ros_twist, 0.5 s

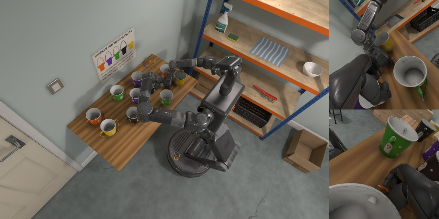R 451 -136 798, -16 -9 -98, -15 99 -6, 0, tips 17 34 106, 19 55 108, 7 44 73, -10 40 66, -21 39 59. L 460 28 962, -5 0 -100, 0 100 0, 11, tips 17 -29 106, 17 -66 108, 6 -43 74, -10 -40 66, -21 -40 59. Base. Camera -65 790 2143, 27 -45 -85, -80 -60 7

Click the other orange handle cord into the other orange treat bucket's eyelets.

right_twist: {linear: {x: 0.000, y: 0.000, z: 0.000}, angular: {x: 0.00, y: 0.00, z: 0.00}}
right_gripper: {position: 0.000}
right_thumb: {thumb_x: 0.000, thumb_y: 0.005, thumb_z: 0.000}
right_index: {index_x: 0.000, index_y: -0.003, index_z: 0.000}
right_middle: {middle_x: 0.000, middle_y: 0.000, middle_z: -0.007}
right_ring: {ring_x: 0.000, ring_y: 0.000, ring_z: -0.007}
right_little: {little_x: 0.002, little_y: 0.003, little_z: -0.004}
left_twist: {linear: {x: 0.000, y: 0.000, z: 0.000}, angular: {x: 0.00, y: 0.00, z: 0.00}}
left_gripper: {position: 0.011}
left_thumb: {thumb_x: 0.000, thumb_y: 0.000, thumb_z: 0.000}
left_index: {index_x: 0.000, index_y: 0.000, index_z: 0.000}
left_middle: {middle_x: 0.000, middle_y: 0.000, middle_z: 0.000}
left_ring: {ring_x: 0.000, ring_y: 0.000, ring_z: 0.000}
left_little: {little_x: 0.000, little_y: 0.000, little_z: 0.000}
cmd_vel: {linear: {x: 0.000, y: 0.000}, angular: {z: 0.000}}
